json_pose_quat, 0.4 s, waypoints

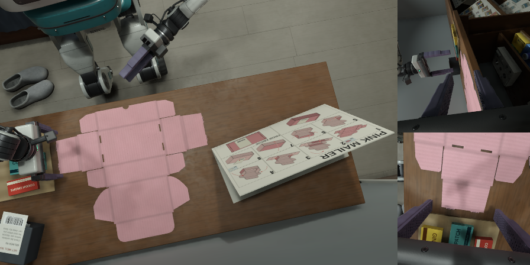R 500 -194 66, 0 0 -100, 99 -10 0, 128. L 305 82 38, 49 -86 -15, -9 12 -99, 44. Camera 705 211 997, -15 5 -99, 29 96 0
{"right": {"position": [0.500, -0.194, 0.066], "rotation": [0.000, 0.743, 0.670, 0.001], "gripper": 0.128}, "left": {"position": [0.305, 0.082, 0.038], "rotation": [0.162, -0.201, 0.732, -0.630], "gripper": 0.044}}

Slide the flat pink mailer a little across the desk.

{"right": {"rotation": [0.000, 0.741, 0.671, 0.001]}, "left": {"position": [0.309, 0.075, 0.003], "rotation": [0.193, -0.195, 0.681, -0.679]}}
